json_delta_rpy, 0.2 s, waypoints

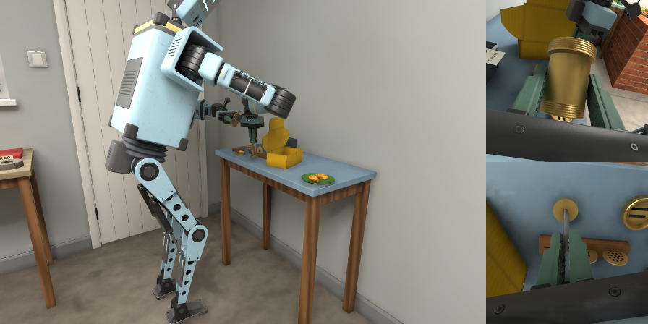R 400 -111 847, 11 4 -99, -32 95 0, 7. L 422 88 923, 0 -98 -17, -100 0 1, 43. Base. Camera -424 -1254 1140, 53 80 -28, 83 -55 0

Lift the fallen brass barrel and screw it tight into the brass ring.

{"right": {"position": {"x": 0.0, "y": 0.0, "z": -0.4}, "grip": 0.00}, "left": {"position": {"x": -0.2, "y": 0.1, "z": 0.3}, "rotation": {"roll": -0.1, "pitch": 0.0, "yaw": 0.0}, "grip": 0.30}, "base": {"forward": -0.1, "left": 0.0, "turn_left": 0.0}}
